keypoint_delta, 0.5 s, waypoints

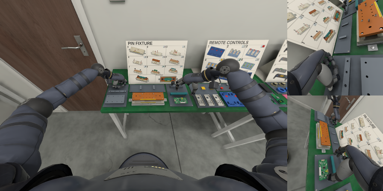R 245 433 374, 0 100 0, -83 0 56, 70, tips 15 4 125, 23 89 125, 6 89 125, -10 40 66, -22 39 60. L -169 536 501, 0 100 -1, -81 -1 -58, 4, tips 18 -32 107, 18 -59 108, 6 -44 66, -10 -41 59, -21 -40 53. Base. Head 0 52. Camera 1348, 0 79 62, 100 0 0

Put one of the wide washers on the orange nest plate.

R500500500496500502504500497t500500500i500500500m500500500r500500500l501501499 L501466500505501502497501497t501497498i501506497m500499499r499499499l500499499 B500500500 E499500
